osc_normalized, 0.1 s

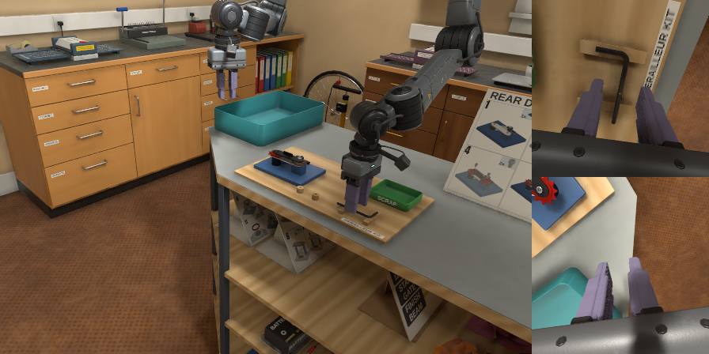R 425 -175 1074, 0 0 -100, 91 -42 0, 22. L 417 268 905, 0 0 -100, 100 0 0, 39. Base. Camera 1211 678 1409, -67 -59 -46, -68 74 4

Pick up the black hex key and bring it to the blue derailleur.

[0.000, 0.000, 0.000, 0.000, 0.000, 0.000, 0.54, 0.001, 0.000, -0.027, 0.000, 0.000, 0.000, 0.48, 0.000, 0.000, 0.000]
